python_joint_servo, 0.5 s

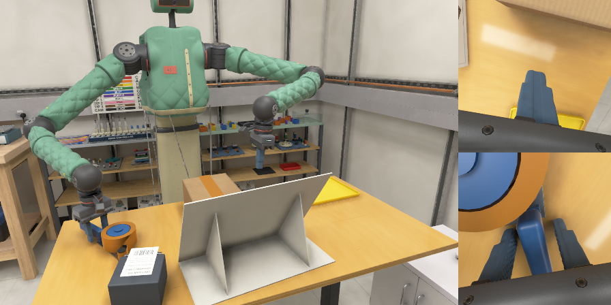R joints 38 50 -53 89 59 -83 -5, 765 -411 20, 0 -1 -100, 59 -81 0, 43. L joints 74 42 -87 97 80 -78 -35, 801 168 201, 0 -10 -99, -100 0 0, 0. Torso joints 829. Base. Camera 1733 -239 570, -91 29 -30, 31 95 -3
right.servo_j([0.661, 0.867, -0.933, 1.559, 1.021, -1.440, -0.084])
right.gripper.move(0.043)
left.servo_j([1.288, 0.736, -1.523, 1.697, 1.397, -1.367, -0.613])
left.gripper.move(0.000)
torso.move(0.829)
base.move(0.000, 0.000, 0.000)

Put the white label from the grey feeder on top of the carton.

right.servo_j([0.660, 0.867, -0.931, 1.558, 1.024, -1.436, -0.085])
right.gripper.move(0.050)
left.servo_j([1.288, 0.735, -1.523, 1.694, 1.398, -1.367, -0.614])
